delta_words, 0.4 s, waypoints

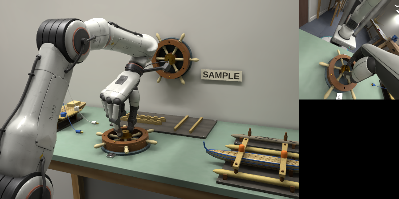R -95 379 990, -1 100 0, -64 -1 -77, 14, tips 23 43 177, 23 91 178, 9 64 89, -14 61 80, -32 59 72. Base. Camera 436, -1 27 96, 100 3 0

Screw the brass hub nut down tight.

R left 1 up 1 ccw 30 open 9t499493499i499505499m500498512r499497509l501498504 B500500500
